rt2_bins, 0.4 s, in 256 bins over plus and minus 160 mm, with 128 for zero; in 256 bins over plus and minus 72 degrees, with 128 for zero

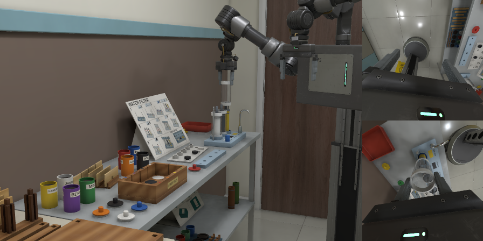R 121 -671 315, -1 0 -100, -37 93 0, 57. L 454 81 407, 0 0 -100, 26 -97 0, 110. Base. Camera 1800 1143 528, -59 -79 -17, -80 60 0

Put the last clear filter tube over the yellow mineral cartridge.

0 129 128 118 128 128 128 146 128 128 128 128 128 128 0 128 128 128
